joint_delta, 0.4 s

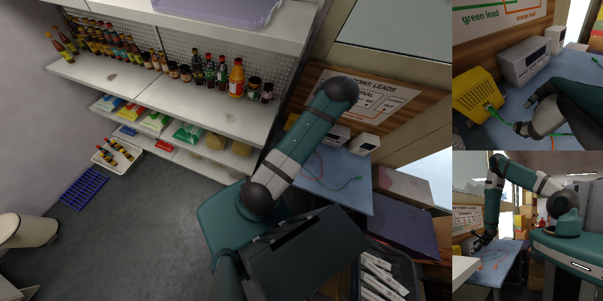R joints 69 52 117 -31 69, 293 -505 82, 66 -15 -74, -47 -85 -25, 19, tips 15 23 124, 15 71 125, 6 44 74. Torso joints 731. Base. Camera 0 142 867, 46 -23 -86, -45 -89 0

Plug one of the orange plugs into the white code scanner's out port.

R504469545484196500t500500500i500500500m500500500 B500500500
